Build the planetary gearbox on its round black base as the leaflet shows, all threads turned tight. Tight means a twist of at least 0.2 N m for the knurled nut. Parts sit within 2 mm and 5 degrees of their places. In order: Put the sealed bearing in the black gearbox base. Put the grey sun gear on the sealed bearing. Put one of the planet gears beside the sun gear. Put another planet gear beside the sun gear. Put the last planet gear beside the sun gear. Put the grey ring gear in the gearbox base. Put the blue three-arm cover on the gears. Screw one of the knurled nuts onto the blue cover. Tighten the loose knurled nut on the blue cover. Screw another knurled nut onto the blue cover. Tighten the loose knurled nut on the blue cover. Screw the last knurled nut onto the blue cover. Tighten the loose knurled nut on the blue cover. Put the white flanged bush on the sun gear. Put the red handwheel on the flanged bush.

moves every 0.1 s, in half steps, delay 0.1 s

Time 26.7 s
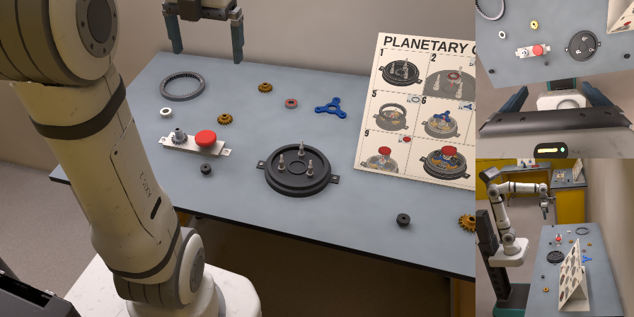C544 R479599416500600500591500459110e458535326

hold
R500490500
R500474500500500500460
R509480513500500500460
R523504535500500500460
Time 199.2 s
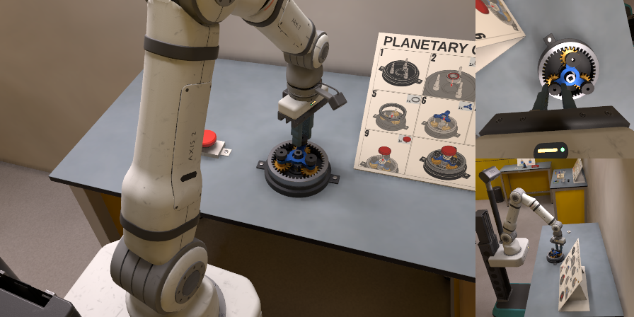C544 R525662425500600499421500438024e483544367

R500498500502608499500
R500498500500608500500
R500498500500602500510
R500498500500568500507
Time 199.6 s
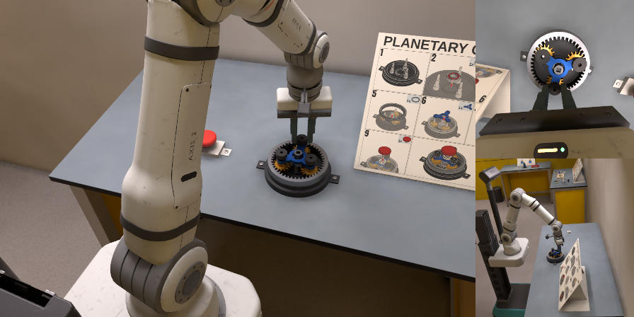C544 R525662425500600500401500515024e483544367

R500498500500532500500
hold
hold
R500500500500500500500
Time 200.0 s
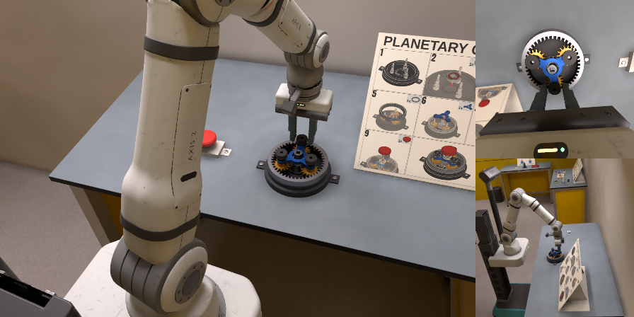C544 R525662425500600500407500538031e483543367

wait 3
R499500498500454500500
R499500498500408500500
R500500500500394500500
R500500500500392500500
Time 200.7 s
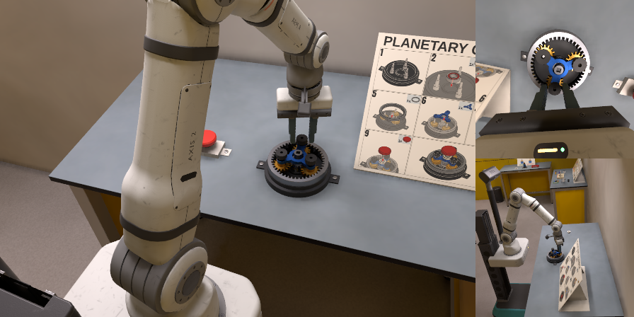C544 R525662425500600500400500495031e483543367

R500500500500392500500
R500500500500392500500
R500500500500392500500
R500500500500392500500
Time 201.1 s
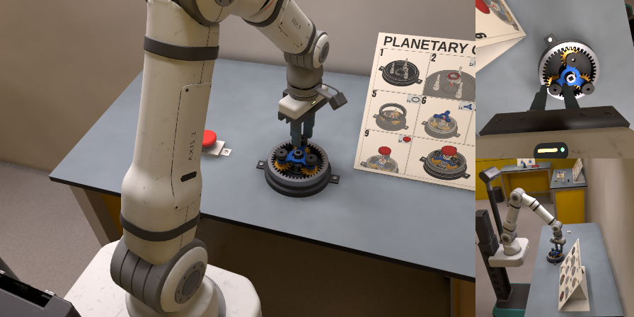C544 R525662425500600500436500423031e483543367

R500498500500392500500
R500498500500392500500
R500500500500392500500
R500500500500392500500
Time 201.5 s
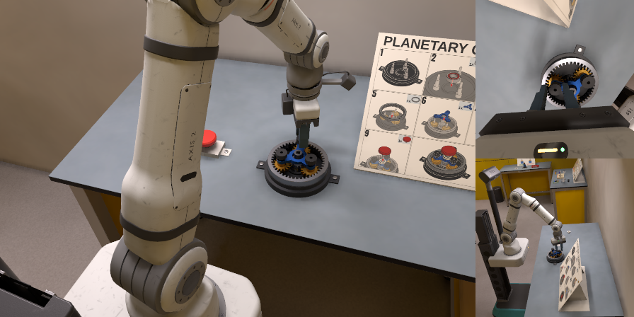C544 R525662425500600500513500401031e483543367

R500500500500392500500
R500500500500392500500
R500500500500392500500
R500500500500392500500
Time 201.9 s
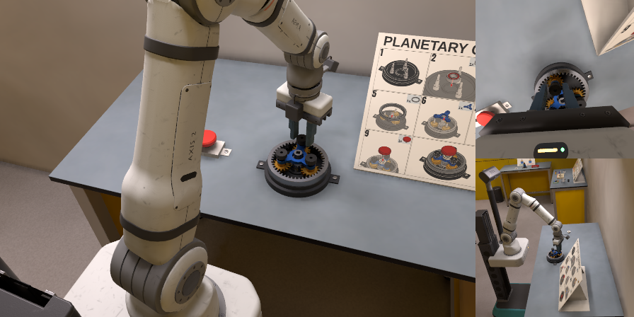C544 R525662425500600500581500442031e483543367

R499500498500392500500
R499500498499392498500
R502498499499392498500
R500498500500392500500
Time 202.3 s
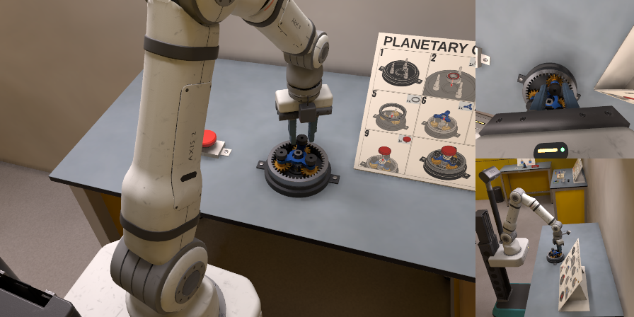C544 R525662425500600500598500520031e483543367

R500500500500392500500
R500500500500392500500
R500500500500390500500
R500500500500392500500
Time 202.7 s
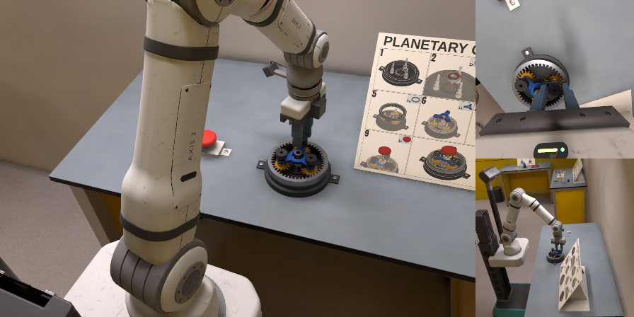C544 R525662425500600500552500585031e483543367

R500500500500392500500
R500500500500392500500
R500500500500392500500
R500500500500398500482
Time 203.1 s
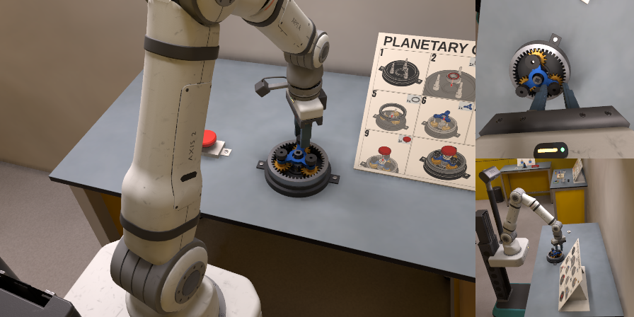C544 R525662425500600500473500596031e483544367

R500498500500432500500
hold
R500500500500536500500
R498500501500584500500
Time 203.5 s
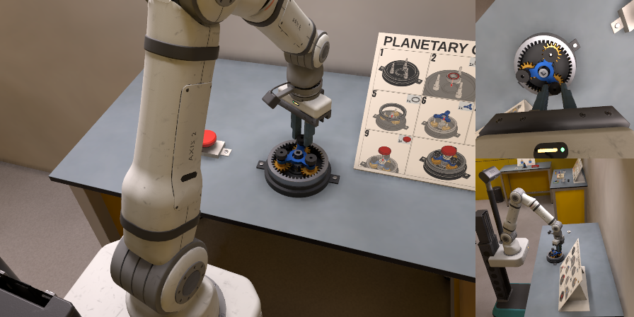C544 R525662425500600499440500580024e483544367

R498500501502606499500
R498500501502610499500
R498500501501610502500
R498500501501610502500
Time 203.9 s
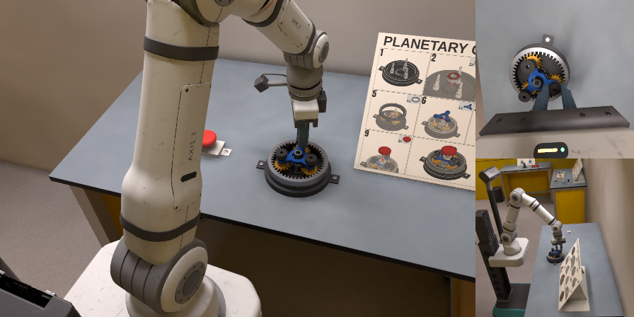C544 R525662424500600500513500599024e483543367

R498500501501610502500
R498500501500610500500
R499500503500610500500
R499500503500610500500
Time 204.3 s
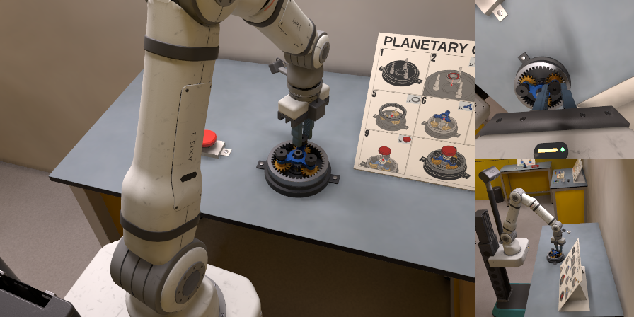C544 R525662424500600499581500558024e483543367

R499500503502610499500
R499500503502610499500
R499500503502610499500
R499500503502610499500
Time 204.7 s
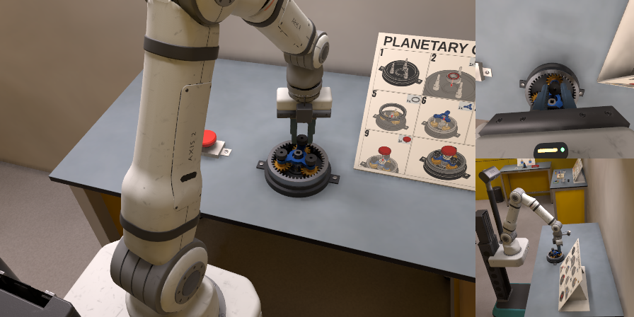C544 R525662424500600499598500480024e483543367

R499500503502610499500
R501498502500610500500
R501498502500610500500
R501498502502610499500
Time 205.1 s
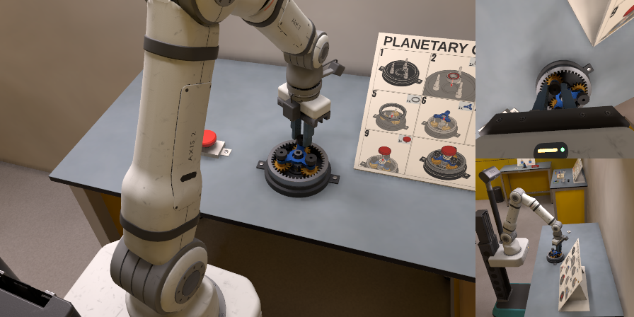C544 R525662424500600499552500415024e483543367

R501498502502610499500
R501498502502610499500
R501498502500608500500
R501498502500608500500
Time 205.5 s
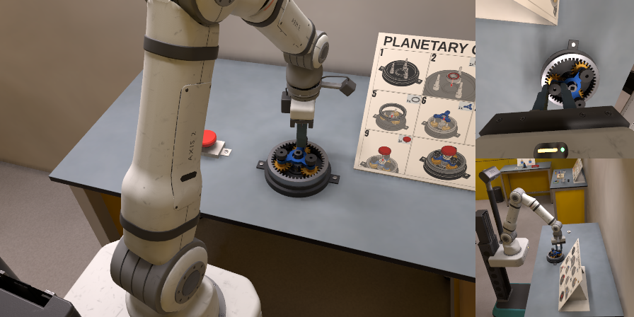C544 R525662425500600500472499404024e483543367

R503498501502608499500
R503498501502608499500
R502498499500608500500
R500498500500608500500
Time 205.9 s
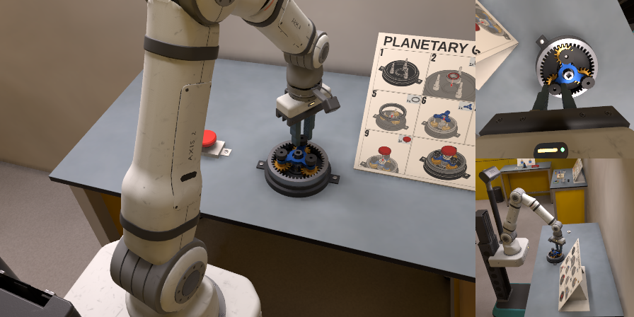C544 R525662425500600500411500455024e483544367

R500498500500608500500
R500498500500602500510
R500498500500570500507
R500498500500532500500
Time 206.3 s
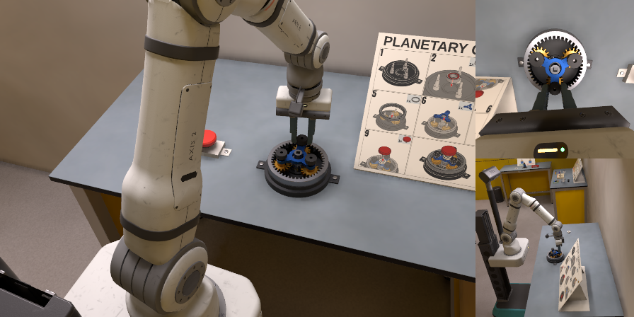C544 R525662425500600500404500529029e483544367

R500500500500510500500
hold
hold
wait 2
R499500498500458500500
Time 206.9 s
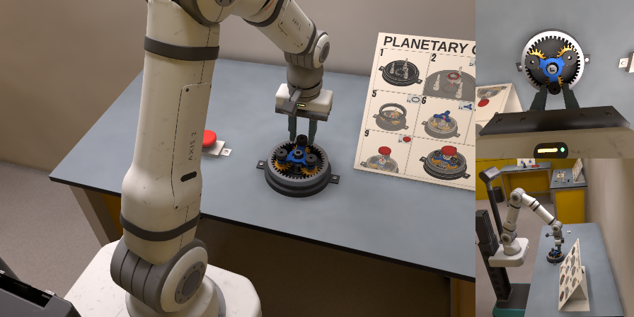C544 R525662425500600500407500537031e483543367

R499500498500416500500
R500498500500400500500
R500498500500400500500
R500500500500400500500
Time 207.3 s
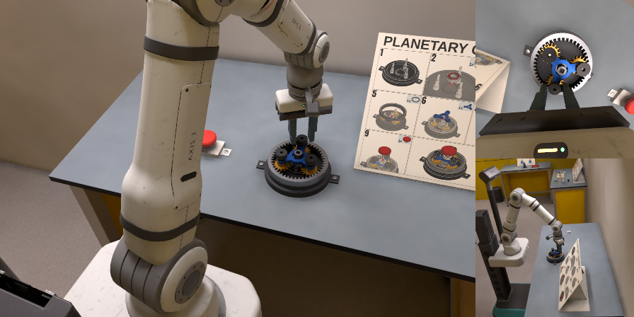C544 R525662425500600500402500478031e483543367

R500500500500400500500
R500500500500400500500
R500500500500400500500
R500500500500400500500
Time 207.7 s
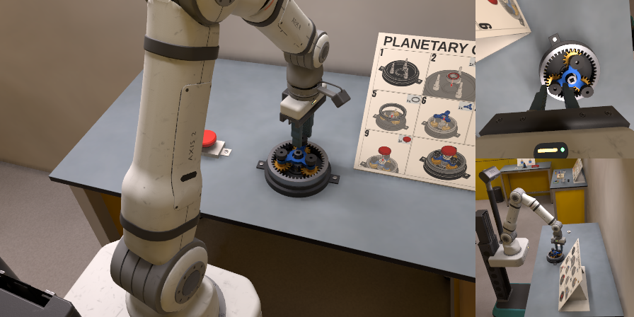C544 R525662425500600500444500417031e483543367

R500500500500400500500
R500500500500400500500
R500500500500400500500
R500500500500400500500
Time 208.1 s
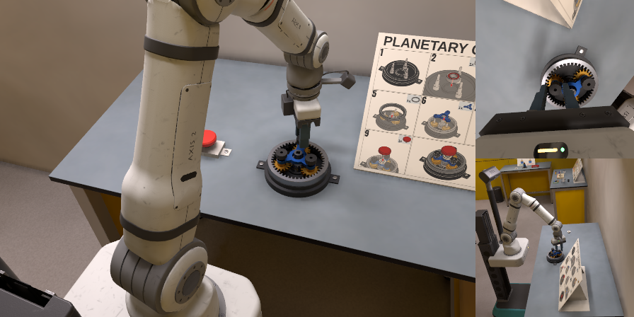C544 R525662425500600500517500401031e483543367

R500498500500400500500
R499498498500400500500
R500500500500400500500
R502500499500400500500
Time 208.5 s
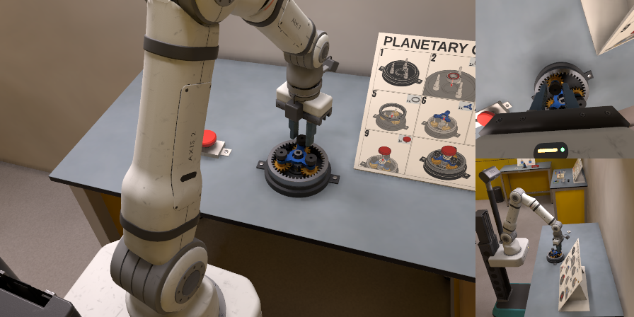C544 R525662425500600500580500441031e483543367

R502500499500400500500
R500500500500400500500
R500500500500400500500
R500500500500400500500
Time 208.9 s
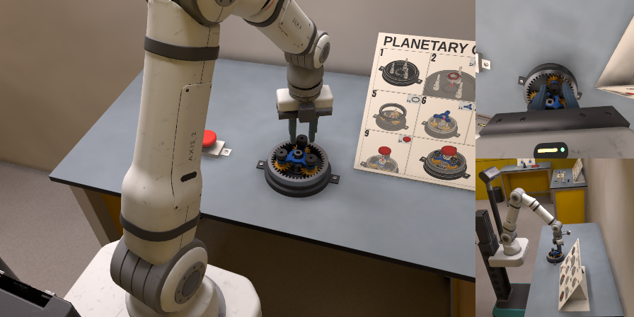C544 R525662425500600500599501512031e483544367

R499498498502400499500
R500498500502400499500
R500500500499406498482
R500500500499438498500
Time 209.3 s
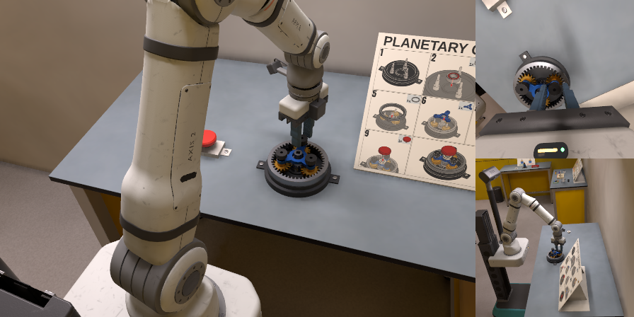C544 R525662425500600500564500577031e483543366

R500500500500478500500
R500500500500534500500
R501500502500580500500
R501500502500602500500
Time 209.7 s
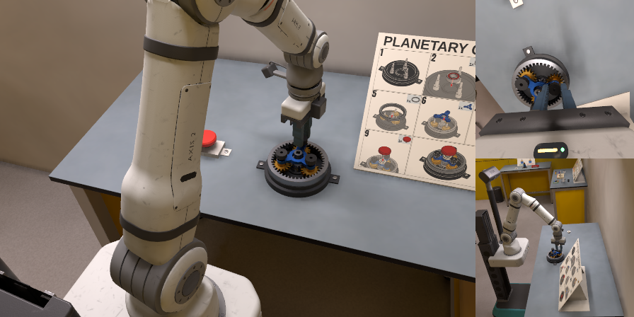C544 R525662425500600500564500577023e483543367

R500500500500606500500
R500500500500606500500
R500500500500604500500
R500500500500604500500
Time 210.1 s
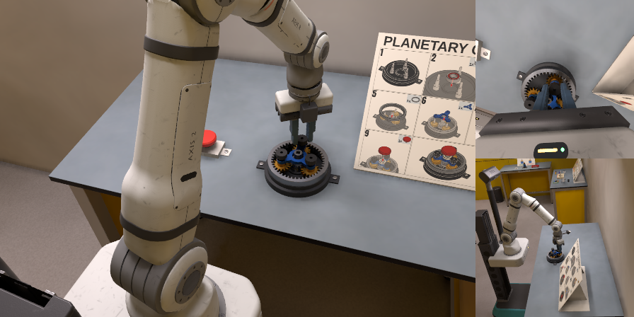C544 R525662425500600500600500508023e483543367

R500500500500604500500
R500500500500604500500
R500500500500604500500
R500500500500604500500
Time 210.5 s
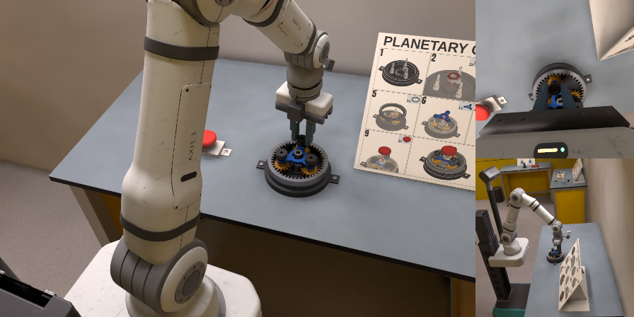C544 R525662425500600500576500435023e483543367

R500500500500604500500
R500500500500604500500
R500500500500604500500
R500500500500604500500
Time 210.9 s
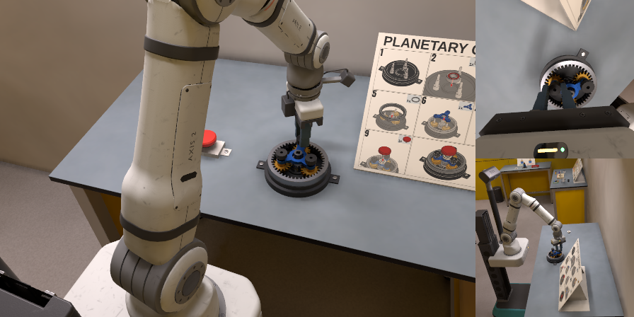C544 R525662424500600500508500400023e483543367

R498500501500606500500
R498500501500606500500
R501498502500606500500
R501498502500606500500
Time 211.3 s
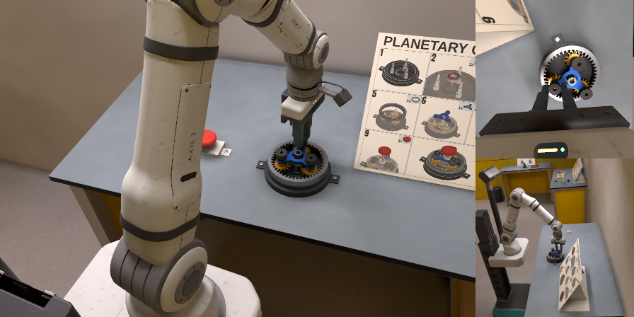C544 R525662425500600500435500424024e483543367

R500498500500606500500
R500500500500606500500
R500500500502600499500
R500500500500568500500
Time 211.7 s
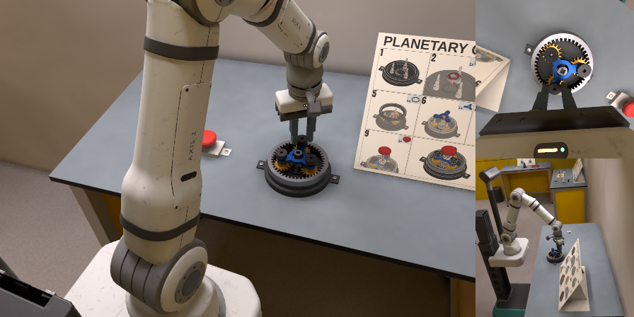C544 R525662425500600500400500492025e483543367

R500500500500532500500
R500500500500512500500
hold
hold
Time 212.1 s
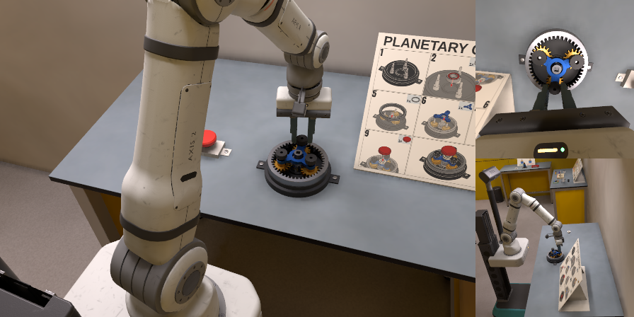C544 R525662425500600500401500516023e483543367

R500500500500524500500
R500500500500544500500
R500500500500534500500
hold
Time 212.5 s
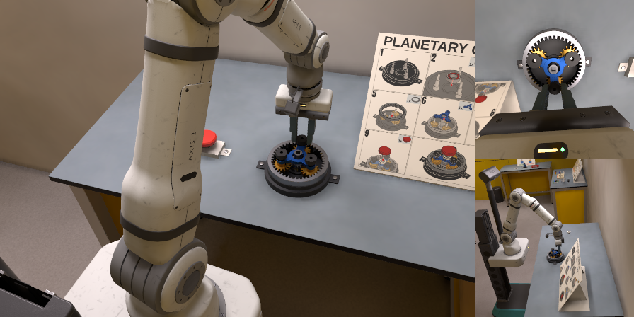C544 R525662425500600500406500534024e483543367

hold
R499500498500504500500
hold
hold
